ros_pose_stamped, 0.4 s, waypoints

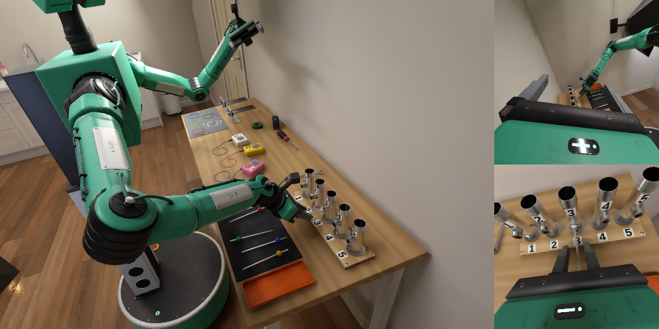R 560 -465 880, 70 0 -71, 0 -100 0, 30. L 592 28 1326, -17 -98 -7, -90 18 -39, 110. Camera 272 -1011 1497, 19 81 -56, 94 -31 -13
right_pose: {position: {x: 0.5597, y: -0.4645, z: 0.8804}, orientation: {x: -0.925, y: 0.000, z: -0.380, w: 0.000}}
right_gripper: {position: 0.0297}
left_pose: {position: {x: 0.5924, y: 0.0280, z: 1.3264}, orientation: {x: 0.351, y: -0.642, z: 0.535, w: 0.422}}
left_gripper: {position: 0.1100}

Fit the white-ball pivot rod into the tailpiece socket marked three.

right_pose: {position: {x: 0.5494, y: -0.4647, z: 0.8924}, orientation: {x: -0.925, y: 0.000, z: -0.380, w: 0.001}}
right_gripper: {position: 0.0697}
left_pose: {position: {x: 0.5928, y: 0.0278, z: 1.3260}, orientation: {x: 0.351, y: -0.642, z: 0.535, w: 0.422}}
